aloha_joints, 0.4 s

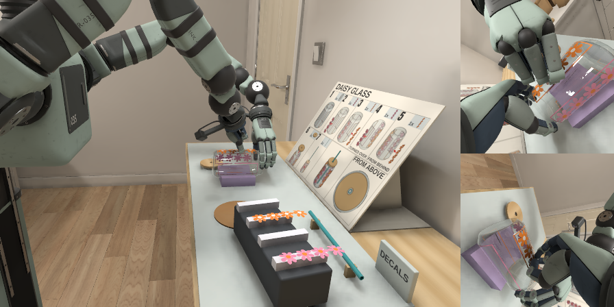R joints 136 -12 20 102 -24 6 -70, 505 86 94, 43 8 -90, 1 100 9, 0, tips 15 31 88, 16 46 89, 5 37 57, -8 34 51. L joints 119 15 19 77 -21 -43 -76, 557 88 63, 0 -4 -100, -5 100 -4, 59, tips 13 -4 105, 18 -77 105, 4 -72 105, -10 -72 103. Torso joints 700. Base. Camera 342 -687 356, 16 93 -32, 99 -16 3
[2.076, 0.260, 0.336, 1.339, -0.370, -0.744, -1.325, 0.73, 0.013, -0.004, 0.105, 0.018, -0.077, 0.105, 0.004, -0.072, 0.105, -0.010, -0.072, 0.103, 2.377, -0.204, 0.356, 1.781, -0.415, 0.100, -1.228, 0.00, 0.015, 0.031, 0.088, 0.016, 0.046, 0.089, 0.005, 0.037, 0.057, -0.008, 0.034, 0.051, 0.700, 0.000, 0.000, 0.000]

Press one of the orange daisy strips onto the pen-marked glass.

[2.076, 0.259, 0.337, 1.338, -0.369, -0.744, -1.322, 0.54, 0.016, -0.018, 0.105, 0.016, -0.066, 0.106, 0.004, -0.072, 0.105, -0.010, -0.071, 0.103, 2.368, -0.222, 0.346, 1.779, -0.401, 0.168, -1.260, 0.01, 0.015, 0.029, 0.090, 0.015, 0.049, 0.091, 0.005, 0.037, 0.059, -0.008, 0.035, 0.051, 0.699, 0.000, 0.000, 0.000]
